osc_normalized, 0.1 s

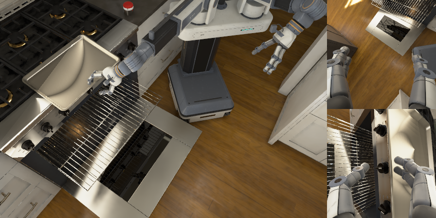R 436 -783 934, -8 -76 -64, -53 -51 67, 52, tips 0 -35 145, 12 34 147, -12 34 146. L 571 -74 1126, 16 -55 -82, -94 16 -29, 126, tips 0 75 145, 12 -74 147, -12 -74 147. Camera 1125 -637 1805, -50 14 -85, 21 98 4

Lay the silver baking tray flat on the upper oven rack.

[-0.022, -0.009, 0.007, -0.067, 0.085, -0.015, 0.35, 0.000, 0.000, 0.000, 0.000, 0.000, 0.000, 0.000, 0.000, 0.000, 0.000, 0.000, 0.000, 0.000, 0.000, 0.000, -1.00, 0.000, 0.000, 0.000, 0.000, 0.000, 0.000, 0.000, 0.000, 0.000]
